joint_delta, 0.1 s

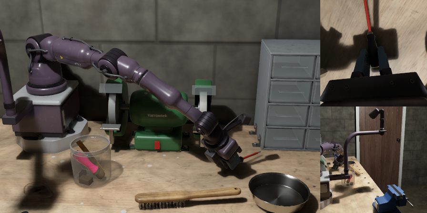R joints 32 86 20 37 18 50 -85, 590 -177 34, 42 40 -81, 67 -74 -2, 20. Camera 479 -1205 617, -8 92 -38, 100 8 -1

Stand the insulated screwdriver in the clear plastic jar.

R524407482611497505546480
